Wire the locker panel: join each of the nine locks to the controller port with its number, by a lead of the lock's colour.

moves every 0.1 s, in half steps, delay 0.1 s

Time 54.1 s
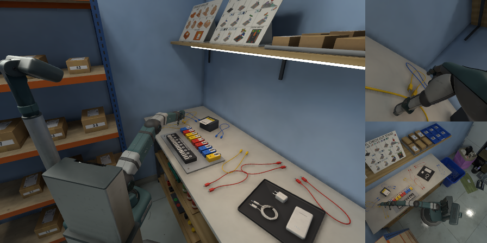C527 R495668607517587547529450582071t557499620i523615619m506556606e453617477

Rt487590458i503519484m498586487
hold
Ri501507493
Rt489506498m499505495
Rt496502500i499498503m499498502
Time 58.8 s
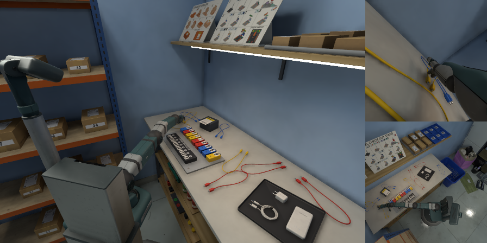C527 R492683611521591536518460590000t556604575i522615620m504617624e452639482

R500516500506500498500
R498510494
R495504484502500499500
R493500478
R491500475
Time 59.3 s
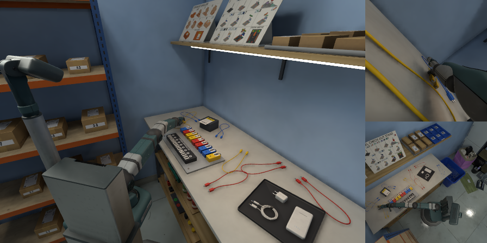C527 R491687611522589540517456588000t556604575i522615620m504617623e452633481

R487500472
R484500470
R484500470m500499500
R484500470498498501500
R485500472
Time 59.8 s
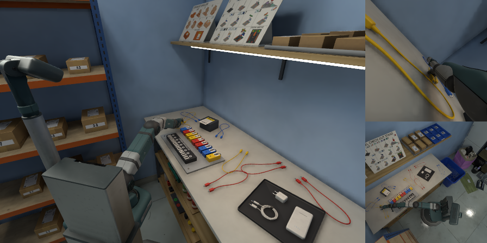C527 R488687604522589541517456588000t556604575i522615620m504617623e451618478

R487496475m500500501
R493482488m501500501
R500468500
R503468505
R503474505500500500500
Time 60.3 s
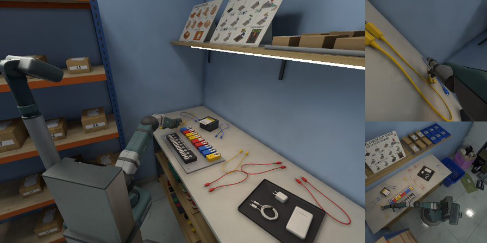C527 R485684598521589540516456588000t556604575i522615620m504617624e449611475

R502486503m499500499
R500496500
hold
hold
R508502505497500499500
R516502511496502500500
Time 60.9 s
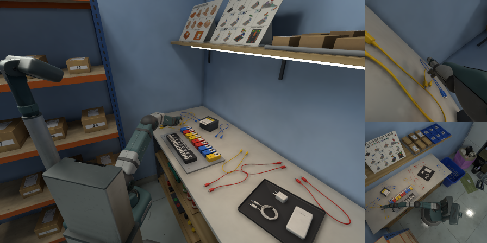C527 R486680599521589540516456588000t555604575i522615620m504617623e449609475

R526502519494502502500
R535502523491502501500
R539504525491504501500
R539504525492504503500
R529502520494502502500
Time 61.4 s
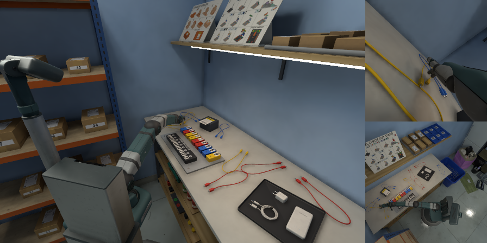C527 R493681604521592533519463591000t555604575i522615620m504617623e453621478

R519500512
R510498505500500500500
R506500501500500500500
hold
hold
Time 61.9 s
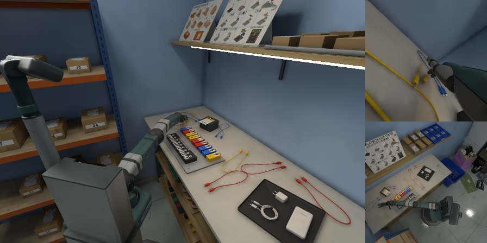C527 R498681607521593530520466592000t555604575i522615620m504617623e455635481

R500506500500500500500
R500514500
R498516497
R496514493498500501500
R493506488
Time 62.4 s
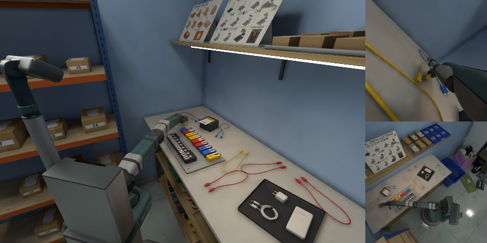C527 R498684606521593530520466592000t555604575i522615620m504617623e455635481

R491504482
R491500475
R492500469i500499501
R495500465
R496500464
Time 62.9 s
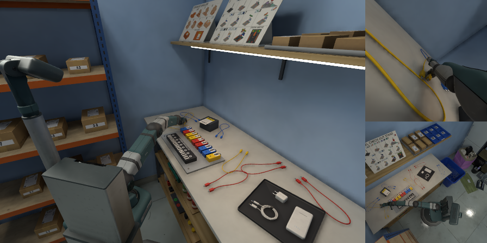C527 R496685601521593529520467592000t555604575i522615620m504617623e454621478

R498500463500502500500i501500500
R498502463i501503499
R498502463
R497498469i500503498
R499482484498500501500i499500500
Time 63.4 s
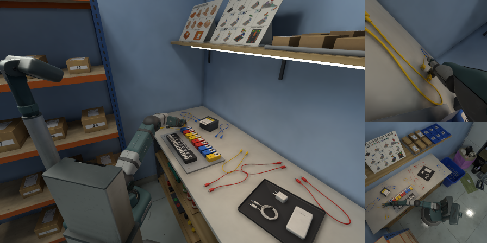C527 R495685591521593530521466592000t555604575i523616620m504617623e453609473

R501468497i498498501
R500466504
R500474504i500498501
R500486504
hold
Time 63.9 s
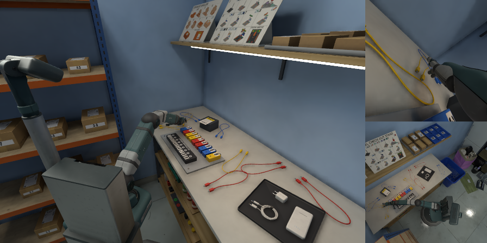C527 R495678589521593529521467592000t555604575i521615620m504617623e452604471

hold
hold
R500494500502504503500
R502488499504508510500
R503476498507514519500
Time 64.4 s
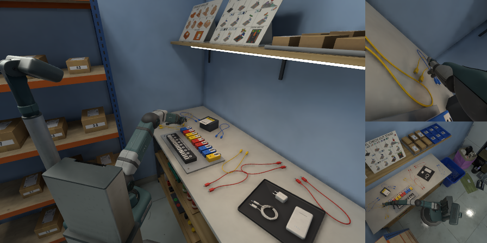C527 R495677590519594530524466591000t555604575i522615620m504617623e452604471

R503466498511522529500
R503458498513526536500
R503454498515530538500
R505456497513528536500
R505464497513524532500
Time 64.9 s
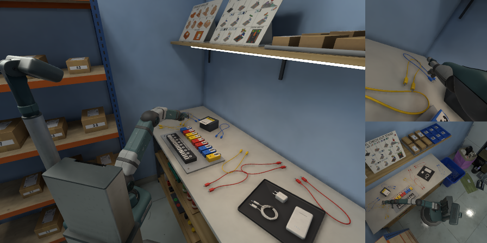C527 R495667590499592538553468579000t555604575i522615620m504617623e452600468

R504474500509516522500
R502484499506510513500
hold
R500498500501502502500
hold
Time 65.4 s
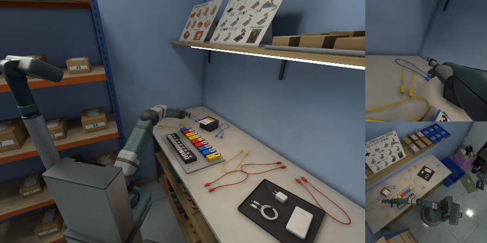C527 R495662589490589545566473570000t555604575i522615620m504617623e452597466

hold
hold
Rt510492504i499499501m500492502
Rt523467520i497496502m500469499
Rt514437538i495493503m501436478
Rt480414544i495493502m502440458
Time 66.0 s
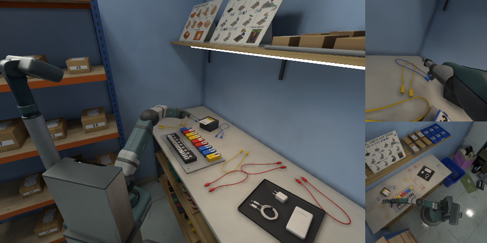C527 R495662590490589545566473570002t571587587i520612622m504595624e452597466

Rt445418531i496495502m503462455
Rt448446513
Rt468468499
Rm500499495
Rt493493498
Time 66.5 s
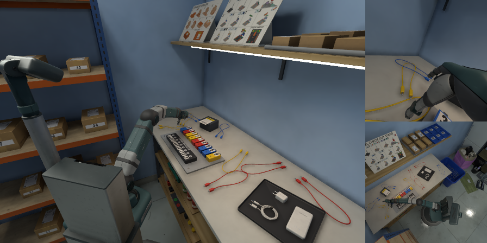C527 R495662590490589545566473570065t522495625i515606624m506544577e452597466

hold
hold
R501492502501502502500t499505501i500490502
R502486506504504507500t500511501i500483502
R503480517507510512500t500514501i500484501
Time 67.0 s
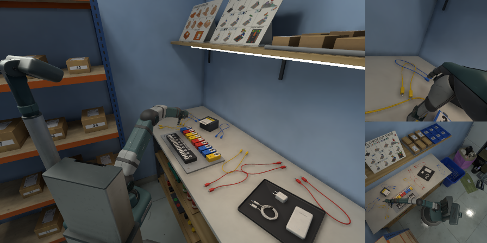C527 R495660590489588545567473569066t515491624i515600625m506543574e452597466

R506478525512514519500t500512500i500489500
R507488533513516525500t500511500i500489500
R508496540514518526500t500512500i500488500
R511504543517518527500t500513500i500488500
R509510541517518527500t500511500i500488500
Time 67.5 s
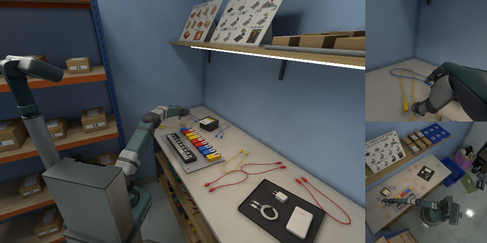C527 R496657598480581556579480557039t516508625i515580626m506543574e454603470

R509516541517518527500t500509500i500495500
R508522540517518527500t500509500i500495500
R507538533516516525500t500501499i500495499
R506548525513512520500t500502500i500498500
R504546514509508514500t500502499i500496499
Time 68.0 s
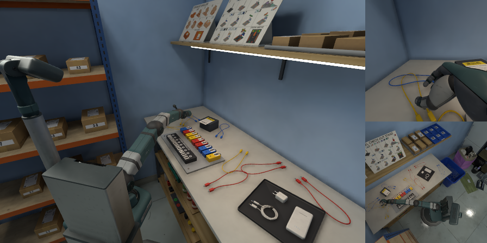C527 R498662609472565571591495541019t515523624i515569625m506543574e456619477

R502532506505504508500t500508499i500493499m500500498
R501516502t500501500i500499500m500500501
Rt500505499i500496499m500500499
R502500499500500500500t500498501i500505501m500500501
hold
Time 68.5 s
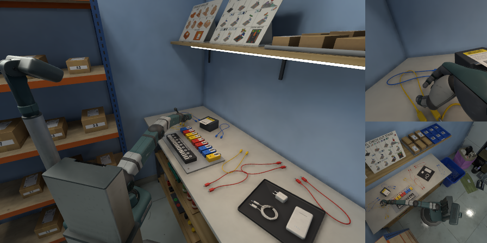C527 R498669611470559575593500537013t515526624i516565625m506543574e456626478

hold
hold
R494500499497498499500
R488504496493496497500
R481508493488494496500
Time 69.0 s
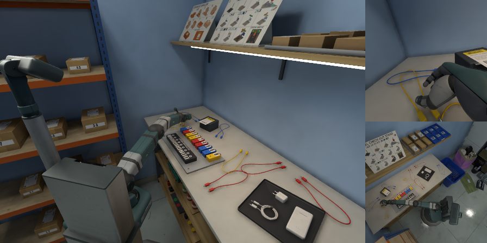C527 R498669611470561574593500538017t515524625i516569626m506543574e456626478

R475510490482490495500
R469514489480488494500
R469516489480488494500
R476520492485492495500
R485526495492494498500
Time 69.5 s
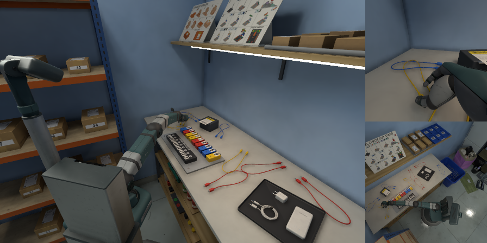C527 R490674608467573560589502546017t515524625i516569626m506543574e454623478

R494528499
R498524501
R500514500
hold
Ri499500500
R500504500498500501500
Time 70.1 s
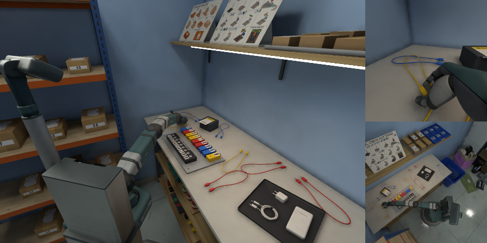C527 R489679607467575558588502548017t515524625i516569626m506543574e454625479

hold
hold
R500502500t500506500i499495500
R500500500
Ri500494500
Rt500505500i501493500
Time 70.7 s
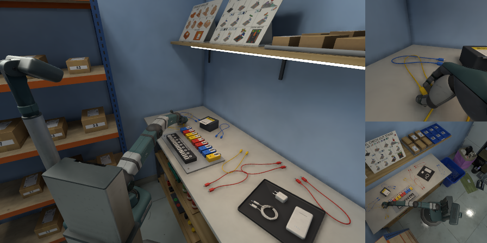C527 R489678607467575557588502548013t515527625i515567626m506543574e454625479

Rt500504500i501493500
R503500501t500505500i501493500
Rt500501499i500496499
R500500500t500507498i501492497m500500499
Rt501513496i502488495m500500497
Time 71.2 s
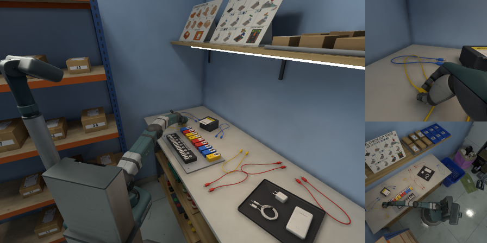C527 R490678607467575557588503548004t516532625i516559626m506543574e454626479

Rt500509497i501492497
Rt501507498i501495498m500500497
R500498500m500500497
R500490500i501493498m500500497
R496480498t502507498m500500497
